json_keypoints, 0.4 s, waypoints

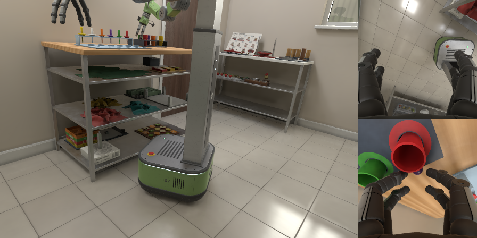R 547 -505 946, 30 16 -94, -48 88 0, 31, tips 18 -23 147, 18 23 147, -18 23 147, -18 -23 147. L 333 504 987, 0 0 -100, 0 -100 0, 126, tips 18 74 147, 18 -74 147, -18 -74 147, -18 74 147. Base. Camera -342 1299 962, 25 -91 -34, -95 -29 7
{"right": {"points": [511.3, -524.5, 1059.0, 559.5, -527.2, 946.3, 535.2, -482.7, 946.2], "thumb": [18.3, -23.5, 146.8], "index": [18.4, 23.2, 146.6], "middle": [-18.4, 23.1, 146.6], "ring": [-18.4, -23.5, 146.7]}, "left": {"points": [333.1, 503.9, 1107.0, 332.9, 430.8, 987.1, 332.9, 576.9, 987.0], "thumb": [18.4, 74.0, 146.6], "index": [18.4, -74.1, 146.5], "middle": [-18.4, -74.1, 146.5], "ring": [-18.4, 74.1, 146.5]}, "base": [0.0, 0.0, 0.000]}

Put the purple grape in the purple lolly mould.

{"right": {"points": [511.0, -524.0, 1052.7, 559.3, -526.7, 940.0, 535.1, -482.3, 939.9], "thumb": [18.3, -23.6, 146.8], "index": [18.4, 23.6, 146.6], "middle": [-18.4, 23.2, 146.6], "ring": [-18.4, -23.1, 146.7]}, "left": {"points": [332.9, 503.9, 1107.1, 332.8, 430.7, 987.2, 332.8, 576.8, 987.1]}, "base": [-0.2, 0.0, 0.000]}
